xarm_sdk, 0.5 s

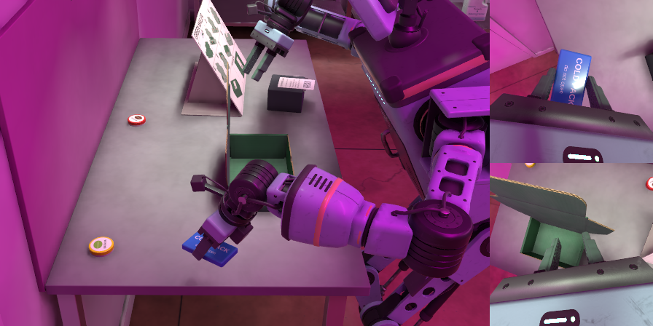R 449 -125 270, 51 24 -83, 41 -91 -1, 40. L 572 355 118, 38 -30 -87, -62 -78 0, 56. Base. Camera 583 1260 888, -7 -84 -54, -100 8 2
right.set_servo_cartesian([448.9, -124.7, 269.7, -179.5, -34.4, 24.1])
right.set_gripper_position(306)
left.set_servo_cartesian([571.9, 354.8, 118.1, -179.8, -29.1, -38.7])
left.set_gripper_position(429)
base.move(0.0, 0.0, 0.0)

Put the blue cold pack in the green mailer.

right.set_servo_cartesian([443.1, -230.7, 321.7, -179.4, -34.5, 24.1])
left.set_servo_cartesian([500.8, 242.0, 139.5, -180.6, -25.0, -25.2])
left.set_gripper_position(391)
base.move(0.0, -0.1, 0.0)
